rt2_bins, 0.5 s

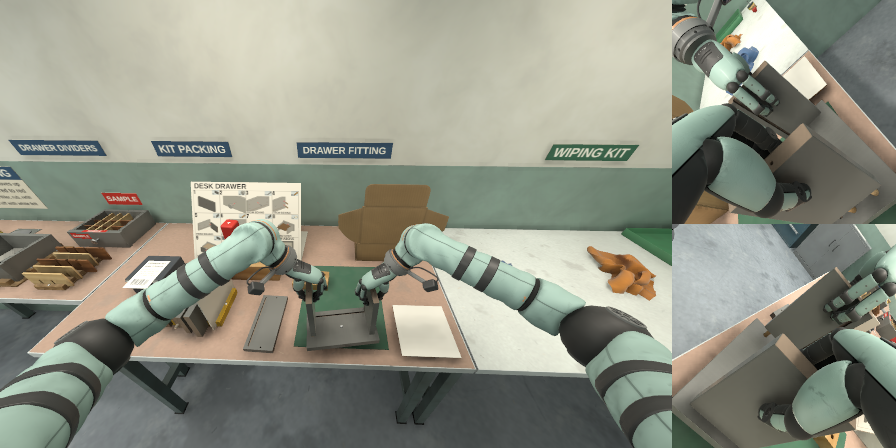R 473 -73 139, 0 1 -100, -13 99 0, 9, tips 13 28 104, 18 49 105, 3 50 105. L 456 75 169, -2 1 -100, -16 99 1, 9, tips 12 -25 104, 18 -46 105, 3 -47 104. Base. Camera 125 4 631, 81 3 -59, 3 -100 0

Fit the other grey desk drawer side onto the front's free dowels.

0 128 128 128 128 128 128 255 128 128 128 128 128 128 128 128 128 129 128 135 128 128 128 255 128 128 128 128 128 128 128 127 129 128 128 128
